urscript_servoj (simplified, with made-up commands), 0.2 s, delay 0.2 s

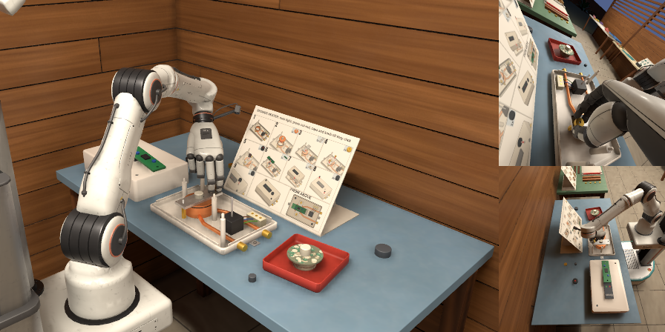R joints -28 35 77 -62 128 111, 557 176 75, 1 -1 -100, -59 -81 0, 15, tips 21 48 176, 33 83 178, 9 85 178, -14 59 80, -31 59 73. Torso joints 441. Base. Camera -384 -929 787, 64 65 -41, 72 -70 2
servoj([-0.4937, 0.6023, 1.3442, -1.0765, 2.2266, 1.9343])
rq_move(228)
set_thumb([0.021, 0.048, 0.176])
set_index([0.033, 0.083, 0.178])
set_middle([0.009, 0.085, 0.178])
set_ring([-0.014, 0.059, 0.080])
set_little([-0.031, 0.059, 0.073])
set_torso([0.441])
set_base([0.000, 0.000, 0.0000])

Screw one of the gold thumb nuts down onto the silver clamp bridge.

servoj([-0.3168, 0.7011, 1.1834, -0.7665, 2.4127, 2.4610])
rq_move(255)
set_thumb([0.022, 0.054, 0.175])
set_index([0.033, 0.080, 0.177])
set_middle([0.009, 0.082, 0.177])
set_ring([-0.015, 0.061, 0.080])
set_little([-0.031, 0.059, 0.072])
set_base([0.000, 0.000, 0.0002])
